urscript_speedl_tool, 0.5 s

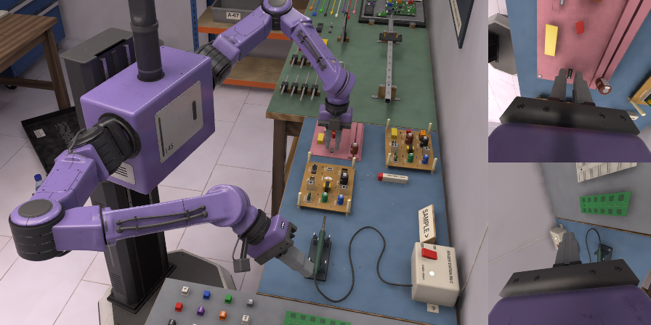R 116 795 706, 74 64 -18, -63 77 15, 0. L 259 915 1305, 0 100 0, 98 0 -20, 17. Base. Camera 1748, -1 60 80, 100 1 0

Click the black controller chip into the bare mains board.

speedl(in_tool([0.000, 0.000, 0.000, 0.00, 0.00, 0.00]), a=5) # right
rq_move(255) # right
speedl(in_tool([-0.002, 0.000, 0.024, 0.00, 0.00, 0.02]), a=5) # left
rq_move(208) # left
set_base([0.000, 0.000, 0.000])
